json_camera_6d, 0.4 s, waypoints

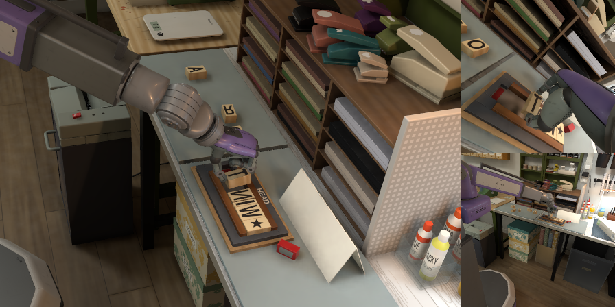R 15 39 1238, 4 79 61, 94 -24 25, 24, tips 15 15 122, 15 76 123, 7 33 76, -8 29 69, -17 31 61. Base. Camera 1613, 8 -78 -61
{"arm": {"position": [0.015, 0.039, 1.238], "rotation": [-0.338, -0.568, 0.750, 0.940, -0.236, 0.245], "gripper": 0.024, "thumb": [0.015, 0.015, 0.122], "index": [0.015, 0.076, 0.123], "middle": [0.007, 0.033, 0.076], "ring": [-0.008, 0.029, 0.069], "little": [-0.017, 0.031, 0.061]}, "base": [0.000, 0.000, 0.000]}

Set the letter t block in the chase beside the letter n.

{"arm": {"position": [0.014, 0.041, 1.241], "rotation": [-0.338, -0.569, 0.750, 0.940, -0.236, 0.245], "gripper": 0.009, "thumb": [0.015, 0.021, 0.121], "index": [0.016, 0.069, 0.122], "middle": [0.007, 0.033, 0.076], "ring": [-0.008, 0.029, 0.069], "little": [-0.016, 0.031, 0.062]}, "base": [0.000, 0.000, 0.000]}
